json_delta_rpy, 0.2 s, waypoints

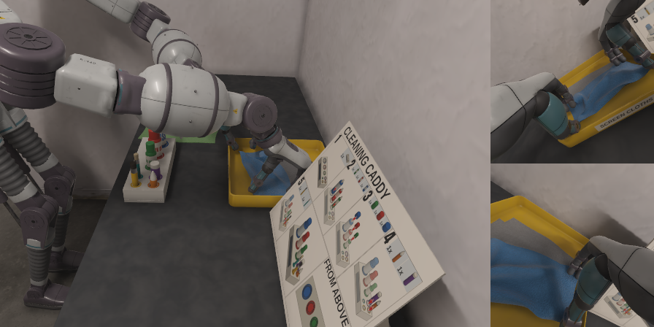R 884 -381 29, -7 1 -100, 100 -1 -7, 81, tips 11 -27 145, 30 74 154, 6 75 155. L 781 -174 46, 21 -1 -98, -98 1 -21, 32, tips 21 -32 153, 30 -85 154, 6 -85 154. Base. Camera 716 -1167 611, 6 84 -54, 100 -4 6

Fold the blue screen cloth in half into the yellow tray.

{"right": {"position": {"x": -0.1, "y": -0.1, "z": -0.7}, "thumb": {"thumb_x": -0.1, "thumb_y": -0.2, "thumb_z": 0.2}, "index": {"index_x": 0.1, "index_y": 0.7, "index_z": 0.2}, "middle": {"middle_x": 0.0, "middle_y": 0.3, "middle_z": -0.2}}, "left": {"position": {"x": 3.1, "y": -0.2, "z": 15.2}, "grip": 0.30, "thumb": {"thumb_x": 0.1, "thumb_y": 3.3, "thumb_z": 0.4}, "index": {"index_x": 0.2, "index_y": 0.1, "index_z": -0.1}, "middle": {"middle_x": 0.0, "middle_y": -0.6, "middle_z": 0.0}}, "base": {"forward": -0.1, "left": -0.1, "turn_left": 0.0}}
